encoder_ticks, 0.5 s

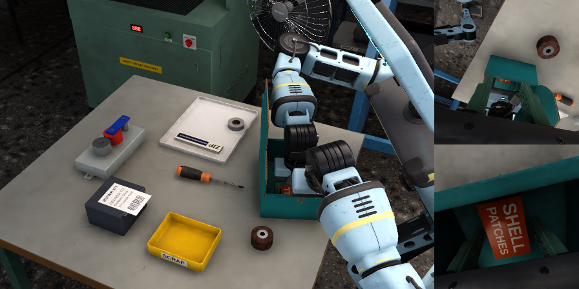R joints 136 21 -104 116 -83 76 8, 408 -43 17, -1 0 -100, 100 -9 -1, 70. L joints 131 51 -70 121 117 -86 -19, 408 135 192, -5 -42 -91, 100 -8 -1, 40. Torso joints 300. Base. Camera 649 856 948, -3 -77 -64, -100 3 1
3599,2283,860,3371,1100,2915,2142,70,3534,2624,1251,3425,3376,1072,1828,40,300,0,0,2048

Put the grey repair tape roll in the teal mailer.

3705,2331,947,3387,1238,2998,2106,70,3539,2622,1254,3424,3379,1070,1830,40,297,0,0,2048
